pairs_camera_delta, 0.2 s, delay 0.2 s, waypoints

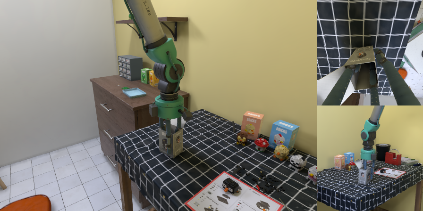R 44 157 748, 3 93 37, -16 37 -92, 42. Camera 464, -1 -93 -37

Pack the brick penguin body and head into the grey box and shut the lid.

position x=-1 y=-34 z=-14 rotation rx=+0.1 ry=+0.1 rz=-0.1
